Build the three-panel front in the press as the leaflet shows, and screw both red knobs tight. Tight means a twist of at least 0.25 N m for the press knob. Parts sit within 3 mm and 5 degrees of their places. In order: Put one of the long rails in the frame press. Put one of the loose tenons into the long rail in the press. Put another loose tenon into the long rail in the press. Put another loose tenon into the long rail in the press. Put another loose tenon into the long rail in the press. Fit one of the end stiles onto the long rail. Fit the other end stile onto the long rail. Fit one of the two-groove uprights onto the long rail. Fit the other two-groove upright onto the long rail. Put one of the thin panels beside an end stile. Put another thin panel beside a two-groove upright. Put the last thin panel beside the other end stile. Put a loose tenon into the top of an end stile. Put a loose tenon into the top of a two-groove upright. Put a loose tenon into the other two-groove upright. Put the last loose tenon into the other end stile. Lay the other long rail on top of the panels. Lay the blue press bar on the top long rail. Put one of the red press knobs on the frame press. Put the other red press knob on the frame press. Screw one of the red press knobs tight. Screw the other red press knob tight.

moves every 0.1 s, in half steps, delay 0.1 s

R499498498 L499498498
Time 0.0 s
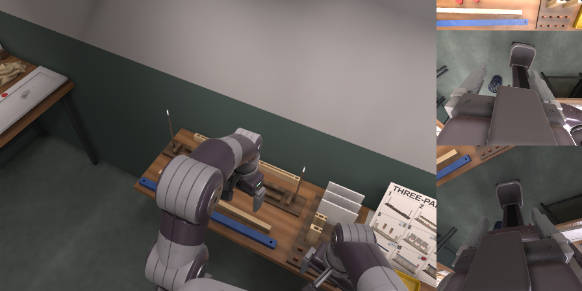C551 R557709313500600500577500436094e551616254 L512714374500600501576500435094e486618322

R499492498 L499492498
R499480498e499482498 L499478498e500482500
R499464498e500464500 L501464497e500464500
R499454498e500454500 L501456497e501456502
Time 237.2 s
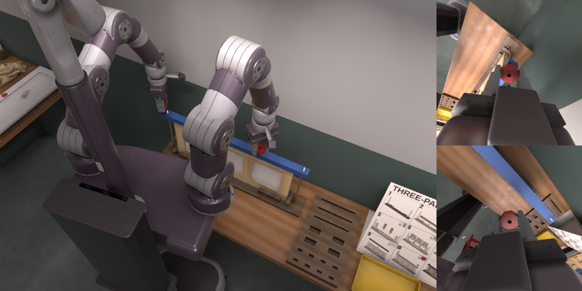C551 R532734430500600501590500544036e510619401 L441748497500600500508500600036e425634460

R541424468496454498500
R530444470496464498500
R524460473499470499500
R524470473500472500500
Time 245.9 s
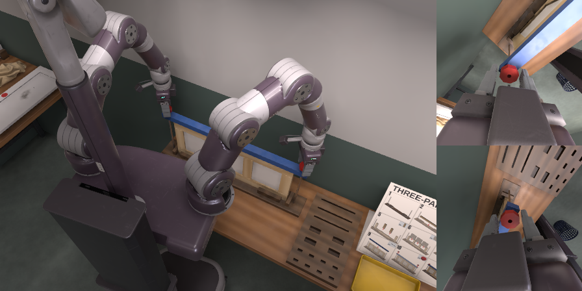C551 R570755426500600500516500401050e539638405 L445753498500600500517500401050e428639462

R497498497499392499500 L499498499500392500500
R499498499499390499500 L499498499499392501500
R497498500499390499500 L499498499499390501500
R497498500500392500500 L497498500500392500500
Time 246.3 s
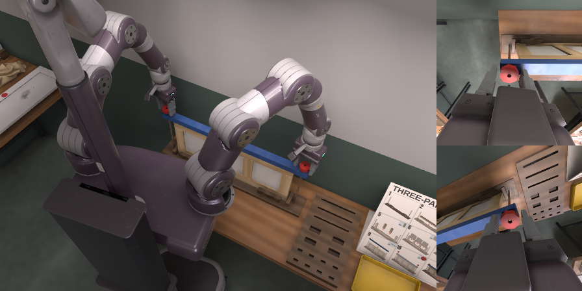C551 R570755425501600500583500444050e539638405 L445753498500600500582500443050e428639462

R497498497500392500500 L497500500500390500500
R497496497499392499500 L497498497500392500500
R499496499499390499500 L497498497500390500500
R497498500499390499500 L499498499500392500500
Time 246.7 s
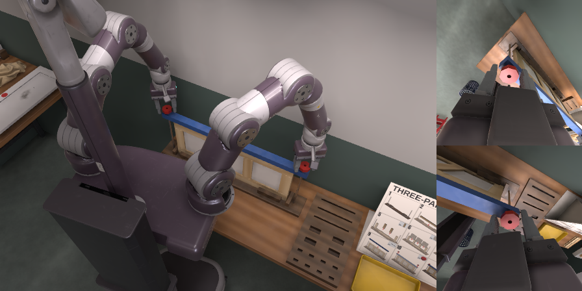C551 R570755425500600500598500520050e539638405 L445753498501600500598500520050e428639462

R499498499499392499500 L497500500500392500500
R499498499500390500500 L497498500500390500500
R499498499500390500500 L499498499499390501500
R496498498499400499500 L499498499499398501500
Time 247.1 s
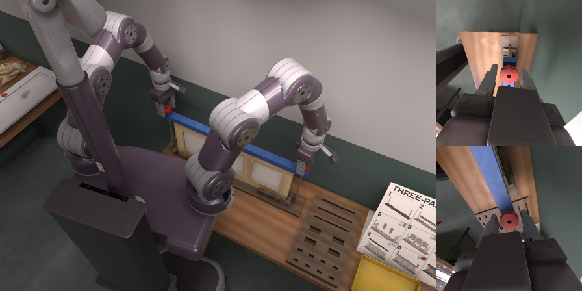C551 R570755425500600500554500584050e539638405 L445753498501600500554499584050e427639462

R496498498499436499500 L499498499501436501500
R496498498500476500500
R499498499
R499498499500502500460 L496500498500500500460
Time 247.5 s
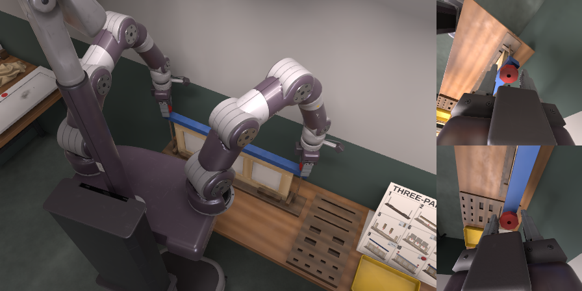C551 R570755425500600500508500600050e538638405 L445753498500600500508500600050e428639462

R499498499500502500460 L497500500500500500460
R497498500500500500460 L499498499500500500463
R497498500500500500490
R497498500501500499490
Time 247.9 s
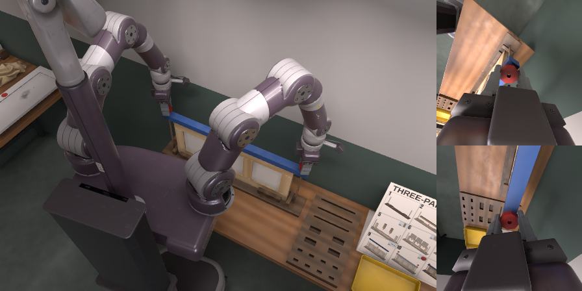C551 R570755425500600500508500600037e539638405 L445753498500600500508500600037e428639462

R499498499501500499490
hold
hold
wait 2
R499498501500544500500 L499498499500544497500
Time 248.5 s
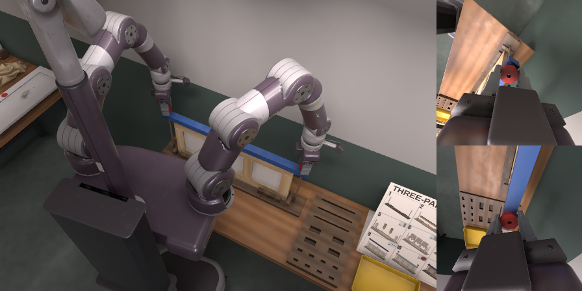C551 R570755425500600500508500600036e539638405 L445753498500600500508500600037e428639462

R499498501500590500500 L499498499500590497500
R497498500501608499500 L499498499500608500500
R499498499503608500500 L499500499500608500500
R499498499503610500500 L499500499501608499500
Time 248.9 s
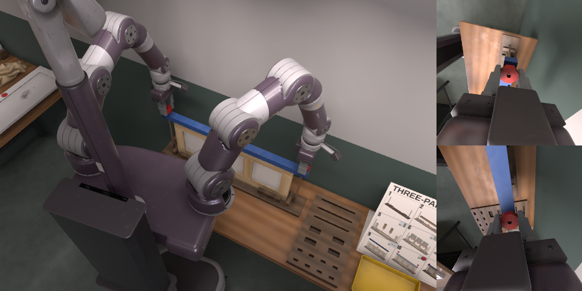C551 R570755425500600500556500583036e539638405 L445753498500600500556500583037e428639462

R499498499501610499500 L497500497500608497500
R497498497500608500500 L497500497499608499500
R496498498500610500500e499500499 L497500497499610499500e502498509
R496498498500610500500 L497500497500610497500
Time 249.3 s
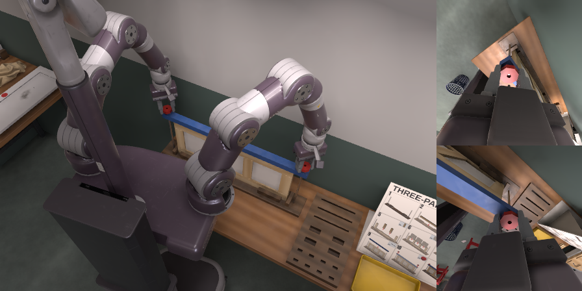C551 R570755426500600500598500518036e539638405 L445753498500600500598500518037e428639462

R496498498501610499500 L497500497500610497500
R495498497501608499500 L496500498499608499500
R495498497501608501500 L496500498499608499500
R495498497501608501500 L496500498499610499500
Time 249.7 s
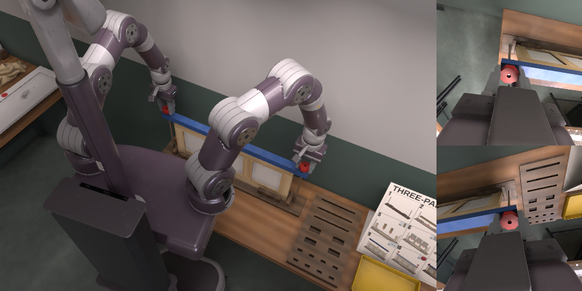C551 R570756425501600500581499441036e538638405 L445754498500600500581500441037e428638463

R493498498501608501500 L496500498499610499500
R493498498501608501500 L496500498499608499500
R493498498503610500500 L496500498499608499500
R494498500503610500500 L496500498499608499500
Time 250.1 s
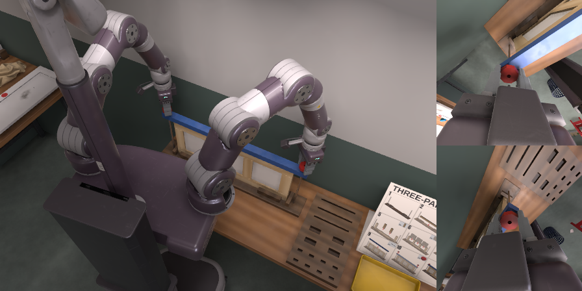C551 R570756425500600499514499401036e538638405 L445754498500600500513500401037e428638463

R493498501503610500500 L496500498500610500500
R493498501503608500500 L496500498500610500500
R493498501503602500515 L497500500499602499514
R494498503503564500514 L497500500499564499500
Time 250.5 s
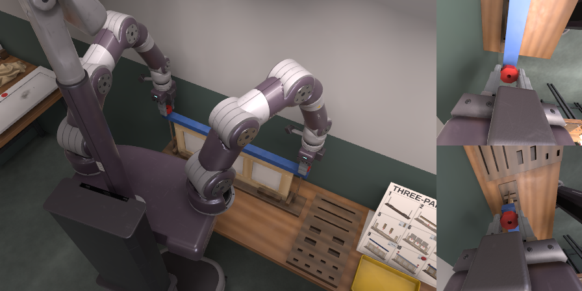C551 R570756425500600499438500422036e539638405 L445754498500600500438500422037e428639463

R496498501501524499500 L497498500501524499500
hold
R497498497500492500500 L497498497500492500500
R499498499500454500500 L497498497500454500500
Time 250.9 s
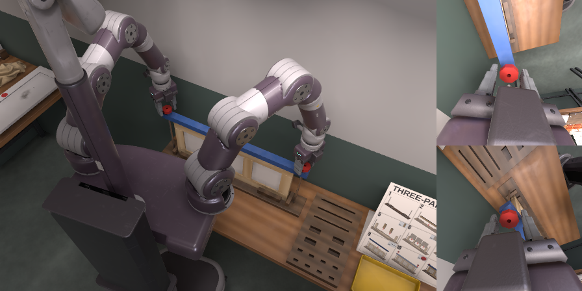C551 R570756426501600500418500442050e538638405 L445754498501600500418501442051e428639462

R499498499500414500500 L499498499500414500500
R499498499500394500500 L499498499500396500500
R499498499500392500500 L497500500499392501500
R497498500500392500500 L497500500499392501500
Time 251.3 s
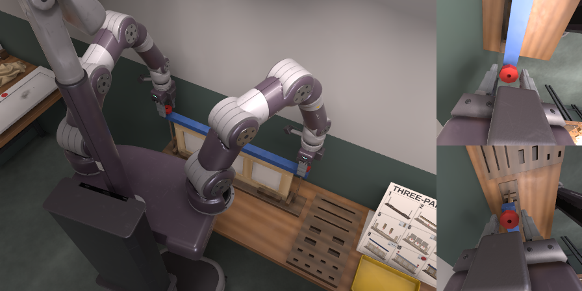C551 R570756425500600500458500409050e539638405 L445754498501600500458501409051e428639462

R496498498499392499500 L499498499500392500500
R496498498499392499500 L497498497500392500500
R499496499500392500500 L497498497500392500500
R499496499500392500500 L497498500499392501500
